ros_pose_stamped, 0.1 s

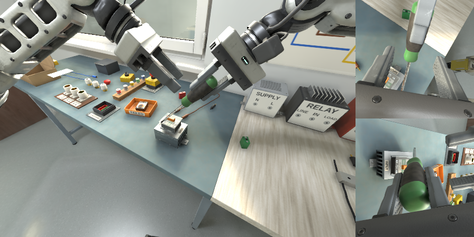R 403 -15 240, 0 67 -74, 0 74 67, 29. L 402 44 266, 0 -71 -71, -100 0 0, 56. Base. Head 6 42. Camera 123 9 397, 74 8 -67, 11 -99 0
right_pose: {position: {x: 0.4026, y: -0.0152, z: 0.2403}, orientation: {x: -0.001, y: -0.933, z: -0.359, w: 0.001}}
right_gripper: {position: 0.0290}
left_pose: {position: {x: 0.4021, y: 0.0439, z: 0.2656}, orientation: {x: 0.654, y: -0.652, z: 0.271, w: 0.271}}
left_gripper: {position: 0.0558}
base: {forward: 0.0000, left: 0.0000, turn_left: 0.000}
head: {pan: 0.108, tilt: 0.734}

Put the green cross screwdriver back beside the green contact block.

right_pose: {position: {x: 0.4025, y: -0.0150, z: 0.2404}, orientation: {x: -0.001, y: -0.933, z: -0.359, w: 0.001}}
right_gripper: {position: 0.0189}
left_pose: {position: {x: 0.4020, y: 0.0217, z: 0.2430}, orientation: {x: 0.653, y: -0.653, z: 0.270, w: 0.270}}
